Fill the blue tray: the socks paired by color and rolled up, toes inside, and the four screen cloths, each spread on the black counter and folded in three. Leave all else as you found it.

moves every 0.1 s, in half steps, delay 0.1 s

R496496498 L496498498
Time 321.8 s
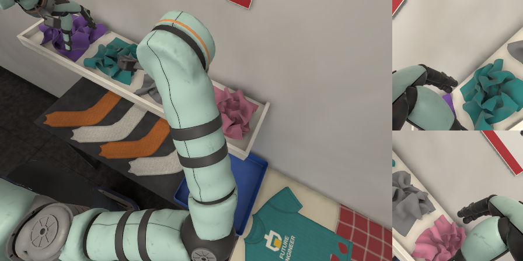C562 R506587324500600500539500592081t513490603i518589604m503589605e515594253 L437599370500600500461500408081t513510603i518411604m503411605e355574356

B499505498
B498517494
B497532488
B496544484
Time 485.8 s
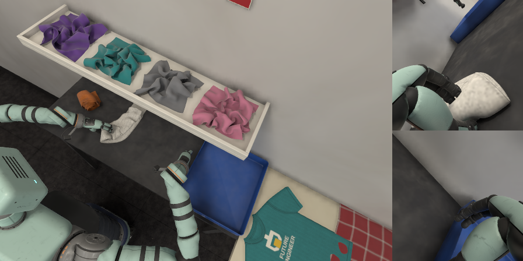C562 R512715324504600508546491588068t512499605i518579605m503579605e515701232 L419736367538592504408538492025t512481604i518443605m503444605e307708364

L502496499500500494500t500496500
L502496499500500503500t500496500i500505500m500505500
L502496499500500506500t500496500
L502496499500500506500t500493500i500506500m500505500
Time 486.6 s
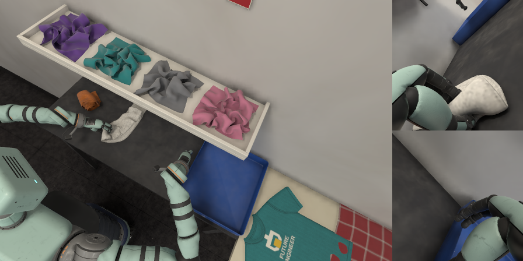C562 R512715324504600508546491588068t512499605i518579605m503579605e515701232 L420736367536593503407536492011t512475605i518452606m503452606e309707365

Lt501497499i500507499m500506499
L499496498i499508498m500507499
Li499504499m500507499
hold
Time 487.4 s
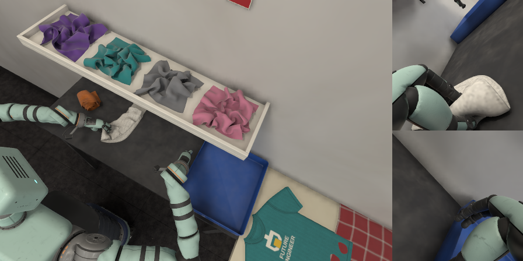C562 R512715324504600508546491588068t512499605i518579605m503579605e515701232 L420735367534594503407535492008t512476605i518456606m503456606e310706366

hold
L502492499500500516500i500507498m500504498
L504484499499500530500
L507480499497500534500
L507480499497500534500t501489498m501505498
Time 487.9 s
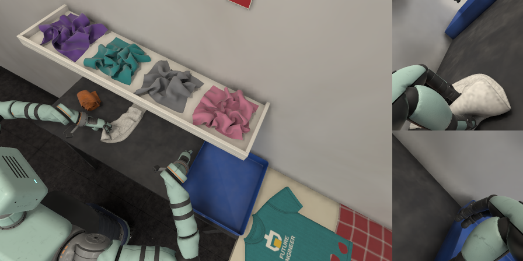C562 R512715324504600508546491588068t512499605i518579605m503579605e515701232 L420734367521598502403521491008t512477605i518457606m503456606e317699369

L504482499497500531500t501488497i499506498
L504484499497500531500
L507486499499500530500i499506498
L507488499498500528500
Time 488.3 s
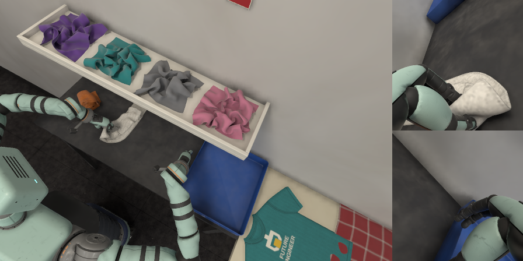C562 R512715324504600508546491588068t512499605i518579605m503579605e515701232 L421732367499600500400499491008t512477606i518457606m504457606e325693371

L507488499498498528500
L506488500498500528500
L506490500498500528500
L507490499498500528500
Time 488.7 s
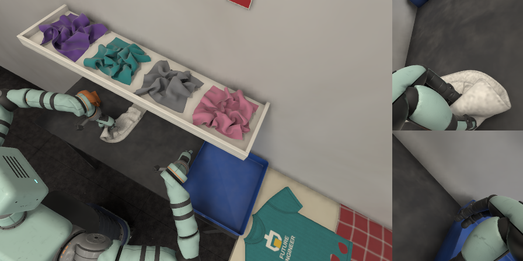C562 R512715324504600508546491588068t512499605i518579605m503579605e515701232 L422730368478597498403478491007t512477606i518457606m504457606e336686372

L510490499497500531500
L512490498498500535500
L513490500498500535500
L513490500498500535500
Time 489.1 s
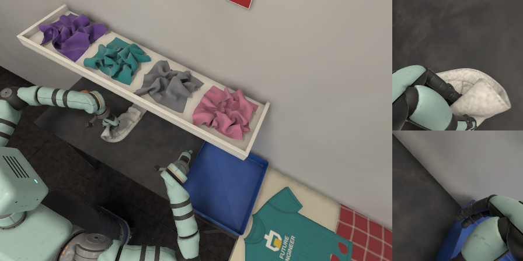C562 R512715324504600508546491588068t512499605i518579605m503579605e515701232 L424728368455589495411455492007t512477606i518457606m504457606e349679370

L513490500498500535500
L513490500498500535500
L514494501497498531500
L517498501498494525500
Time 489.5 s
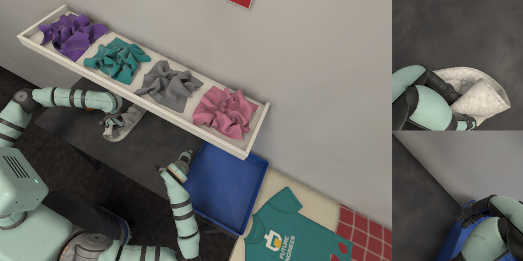C562 R512715324504600508546491588068t512499605i518579605m503579605e515701232 L427726368430571493429430494007t512477606i518457606m504457606e370674363

L518500503499494524500
L515502503498494523500
L509500498500496513500
hold
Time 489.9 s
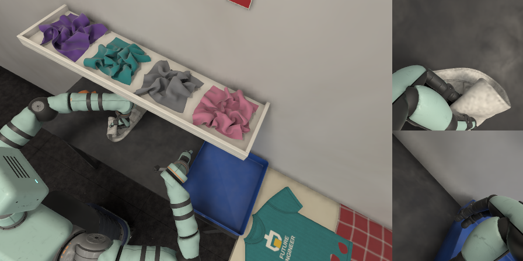C562 R512715324504600508546491588068t512499605i518579605m503579605e515701232 L431726369420559488442419492007t512477606i518457606m504457606e381676356

L496496498
hold
hold
hold
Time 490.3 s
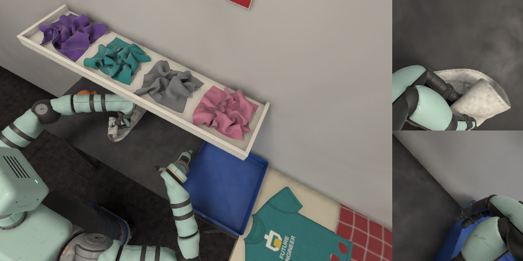C562 R512715324504600508546491588068t512499605i518579605m503579605e515701232 L431726368419558488443418491007t512477606i518457606m504457606e382676355

hold
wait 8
L494498500
L490498498 B501498500
L486496496 B503496500
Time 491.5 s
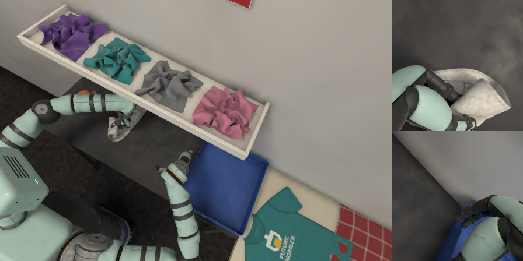C562 R512715324504600508546491588068t512499605i518579605m503579605e515701232 L431726369419558488443418491007t512477606i518457606m504457606e382676355

L485496497 B504494500
L480498498 B506493499
L475498495498500501500 B507491499
L471496496 B508490500
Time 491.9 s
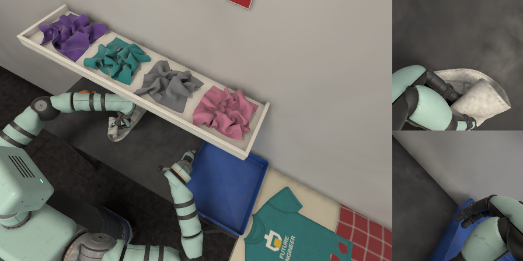C562 R516715324504600508546491588068t512499605i518579605m503579605e518701233 L431726369419558489443418492007t512477606i518457606m504457606e381675358

L469496494 B508489500
L468496493 B509488499
L468496493 B509488500
L471496496 B509488500
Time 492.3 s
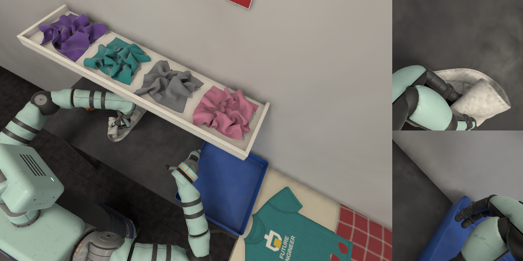C562 R523715325504600508546491588068t512499605i518579605m503579605e525701234 L431726368419557489443418492007t512477606i518457606m504457606e381672364

L471498496 B508489499
L472498495 B508490499
L473496496 B507491500
L479496497 B505492500
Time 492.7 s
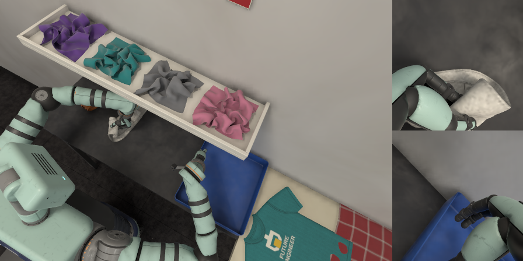C562 R528715326504600508546491588068t512499605i518579605m503579605e530701234 L431726369419557489443418492007t512477606i518457606m504457606e381672367

L483496496 B504494500
L489496496
B501499500
hold
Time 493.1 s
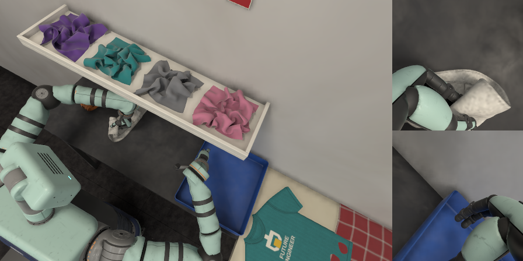C562 R531715326504600508546491588068t512499605i518579605m503579605e533701235 L431726369419557489444418492007t512477606i518457606m504457606e381671368

hold
hold
hold
L506494500498494504500
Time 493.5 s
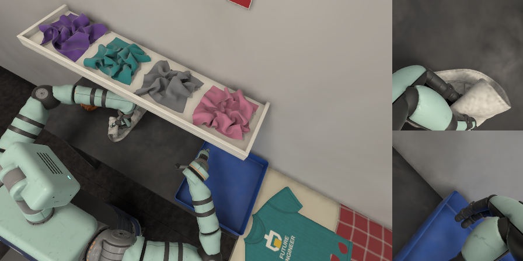C562 R531715326504600508546491588068t512499605i518579605m503579605e533701235 L431726369419557488444418492007t512477606i518457606m504457606e381671368

L513492503498488510500
L515492503499486511500
L515494503499486508500
L514498507500484506500
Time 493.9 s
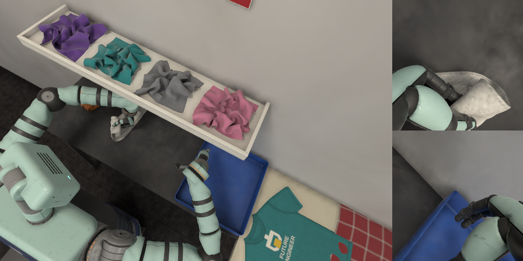C562 R531715326504600508546491588068t512499605i518579605m503579605e533701235 L435725369416551480450414489007t512477606i518457606m504457606e386670366

L512502511501484502500
L512506514502484499500
L512506511500484500500
L505502506500490500500
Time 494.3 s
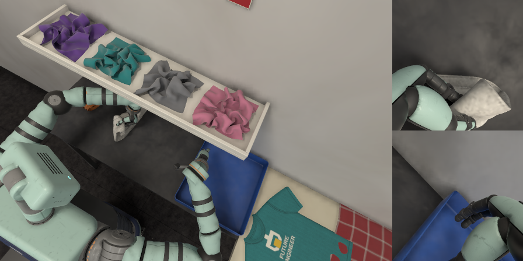C562 R530715327504600508546491588068t512499605i518579605m503579605e533701235 L439726372419550468454413482007t511477606i518457606m504457606e393673363

hold
hold
L497502500502496496500
L500508503504494492500
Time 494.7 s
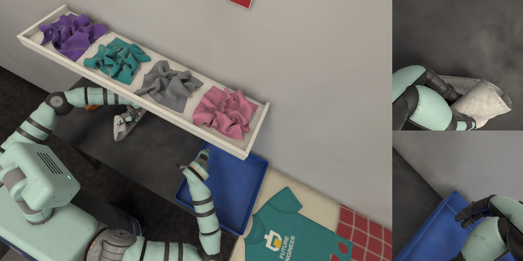C562 R530715326504600508546491588068t512499605i518579605m503579605e533701235 L439727372421551467453414480007t511477606i518458606m504457606e392673363

L501512504504494492500
L500512506504494492500
L498510504505494491500
L497508500505494488500
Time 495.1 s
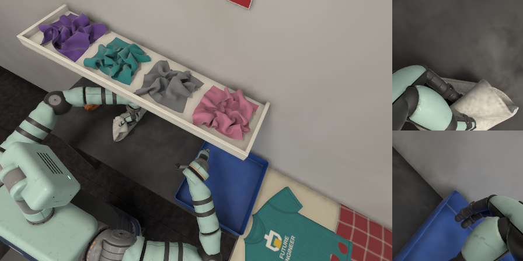C562 R531715327504600508546491588068t512499605i518579605m503579605e533701235 L440730373426557465449418475007t511477606i518457606m504457606e389674365

L497508500507494486500
L496508501505496488500
L498504501504496492500t502490498i499502499m500501499
L501500502503494495500t502491499i500498500m500498499
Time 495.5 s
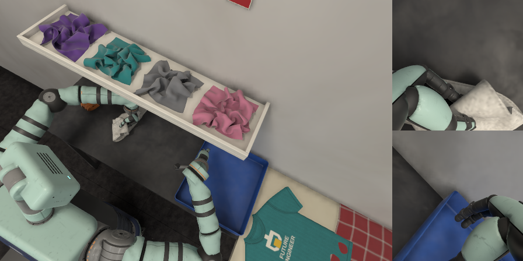C562 R530715326504600508546491588068t512499605i518579605m503579605e533701235 L440733374432564465443423471007t511477605i518457606m504457606e385675367

L503498503503494495500t502498499i500490500m500490500
L503496503503496495500t502492499i500495500m500497499
L507494505504496492500t502497498i500489498m499492498
L512492508507496489500t502495499i500495498m499498499
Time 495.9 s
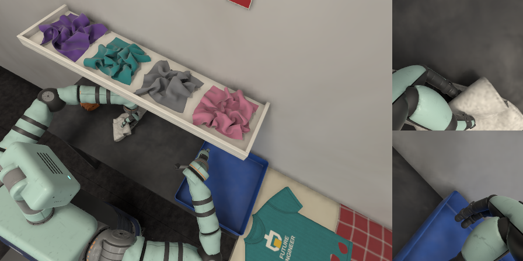C562 R531715326504600508546491588068t512499605i518579605m503579605e533701235 L441733375436568464441426467011t512474605i518451606m504450606e384675368

L513492510507496489500t502502499i500490497m499492499
L511490509507496486500t501502499i500494498m500495499
L500482503510498481500t501509499i499490498m500490499
L492474496513500476500t500507500i500497501m501497500
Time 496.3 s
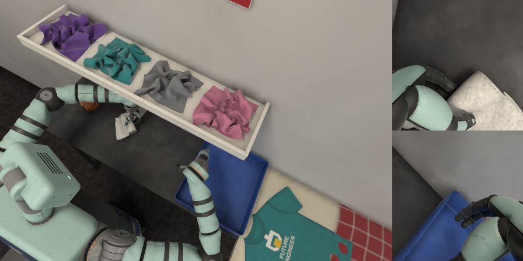C562 R531715327504600508546491588068t512499605i518579605m503579605e533701235 L445731377443575466435434461020t514475604i518441603m503443604e383674368

L486470493515502474500t499510501i500495502m500494501
L486470493517502473500i500499502
L488470495515502472500t499509500i500495501m500493500
L488470495514502473500t500503500i500499500m500498500
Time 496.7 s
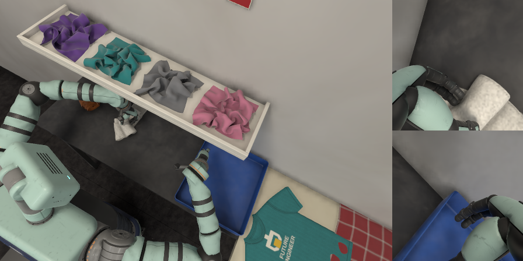C562 R530715326504600508546491588068t512499605i518579605m503579605e533701235 L443725376462590478422457455037t513485605i518436605m503436605e367670372

L486472493515502474500t500507500i500494500m500494500
L485474494515502474500t500502500i500498500m500498500
L484482493512504474500t500506500i500494500m500494500
L481490490511504475500t500502500i500499500m500498500
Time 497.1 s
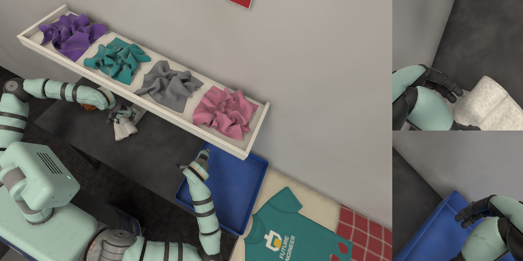C562 R530715326504600508546491588068t512499605i518579605m503579605e533701235 L441721375478597489415476453046t513490604i518432605m503431605e358669372

L479496491512502477500t500505500i500495500m500495500
L481496490512502474500t500502500i500498500m500498500
L481496490512504474500t500505500i500495500m500495500
L479496491513504476500t500502500i500498500m500498500
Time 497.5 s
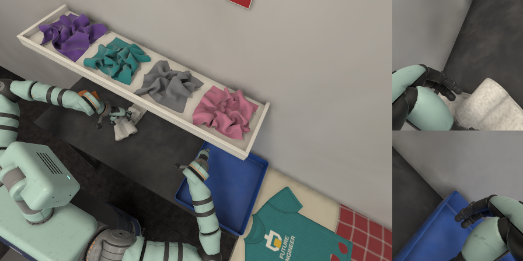C562 R530715327504600508546491588068t512499605i518579605m503579605e533701235 L438720374498600499412497453053t513494604i518428605m503427605e346672372

L479498491513504476500t500505500i500495500m500495500
L482498491512504477500
L489498493506502485500
hold
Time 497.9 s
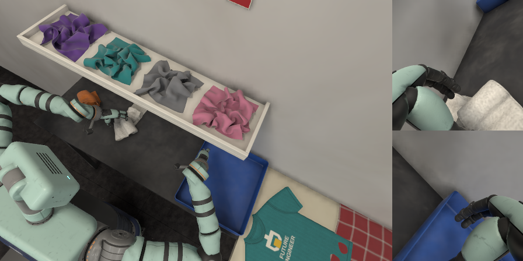C562 R530715327504600508546491588068t512499605i518579605m503579605e533701235 L435720372515599508412517456063t513498605i518423605m503423605e335675371

hold
hold
hold
L510506502503494497500t500498500i500502500m500503500
L523518509505486493500t500496500i500504500m500502500
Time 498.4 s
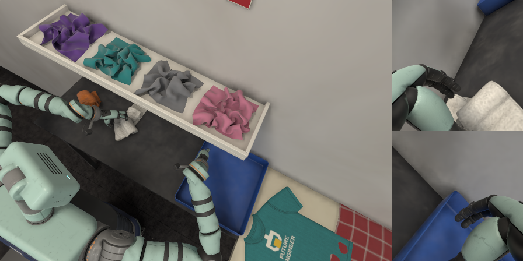C562 R530715327504600508546491588068t512499605i518579605m503579605e533701235 L435720372516598508412517456064t513499605i518422605m503422605e334676371

L529522512505484491500t500498500i500503500
L526522509505486491500t500495500i500505500m500505500
L514526504504490492500t500498500i500502500m500501500
L502532499506496492500t500496500i500503500m500502500
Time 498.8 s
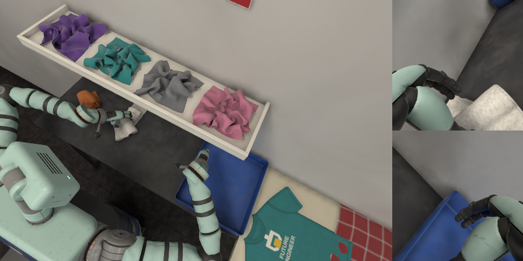C562 R531715327504600508546491588068t512499605i518579605m503579605e533701235 L442726375521597513419525447056t513495605i518427605m503426605e340683373

L496534498506500492500t500497500i500504500m500504500
L496532498505500493500i500503500m500501500e496528501
L500520500t500496500i500503500m500502500
L503510500500500500500t500496500i500504500m500504500
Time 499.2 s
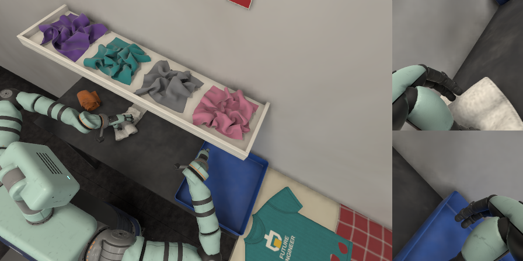C562 R530715327504600508546491588068t512499605i518579605m503579605e533701235 L442734375525595517420530448050t513492605i518430605m503428605e340689374

L504506502497500503500t500496500i500505500m500505500
L503504503t500496500i500505500m500507500
L503502503502500499500t500496500i500505500
L501502502505500493500t500493500i500505500m500507500
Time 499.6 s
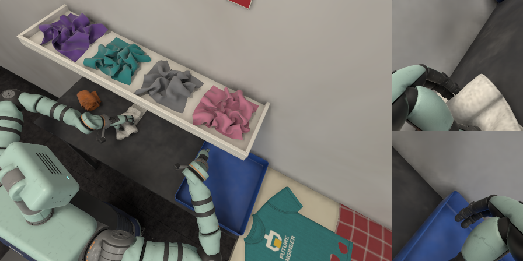C562 R530715326504600508546491588068t512499605i518579605m503579605e533701235 L443735376524596516420529447041t512488604i518435605m503434605e341689374

L501502502507500489500t500496500i500505500
L501504502507500489500t500494500i500504500m500505500
L501504502507500489500i500504500m500505500
L503504500507500489500i500504500m500505500
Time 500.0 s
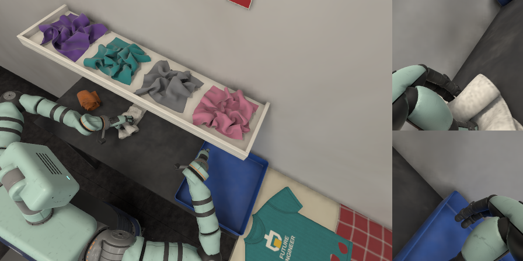C562 R530715326504600508546491588068t512499605i518579605m503579605e533701235 L443735376530594519422535449030t512482604i518440605m503439605e340692374

L501502502505500493500t501498500i500504500m500505500
Lt501498500
Lt501498501i500502500
L500500500t500498501i500504500m500504500
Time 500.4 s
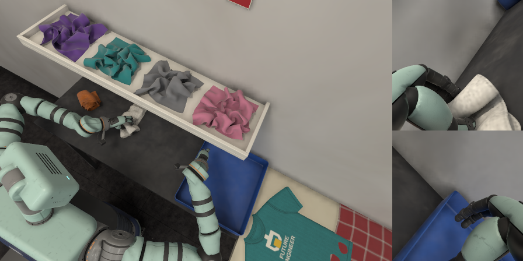C562 R530715326504600508546491588068t512499605i518579605m503579605e533701235 L444735377534592522423540450020t513477604i518445605m503445605e339694373

Lt500498501
Lt500497500i500505500m500505500
L500498500t500496500i500505500m500505500
Lt500495500i500505500m500506500
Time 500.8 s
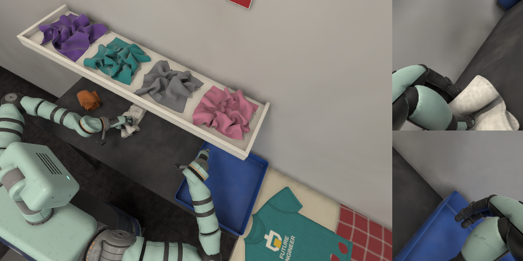C562 R530715326504600508546491588068t512499605i518579605m503579605e533701235 L444735377534591522424540450014t512474604i518448606m503448606e339694373

Li500506500m500506499
L497496500t500495500i500507499m500507499
Lt500494500i500508499m500508499
Lt500498500i500509499
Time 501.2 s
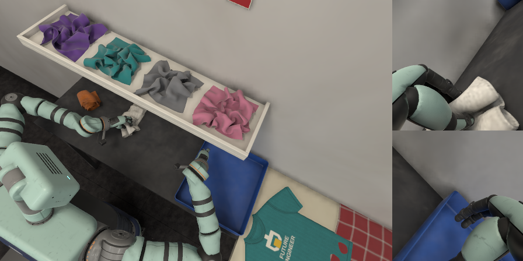C562 R530715327504600508546491588068t512499605i518579605m503579605e533701235 L444735377534591522424540450009t512473605i518451606m503451606e339694373

Lt500498499m501504498
Lt501490497m501506497
Lt501488497i499506498
hold
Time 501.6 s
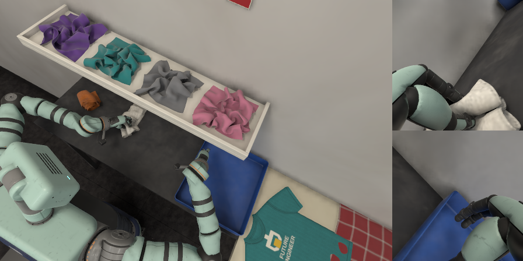C562 R530715326504600508546491588068t512499605i518579605m503579605e533701235 L444735377534591522424541450007t512474606i518455606m503454607e339694373

hold
L499494498495502509500t501487497
L499490498488504520500i499506498
L497486500485504523500m500506498
L499484498485504523500
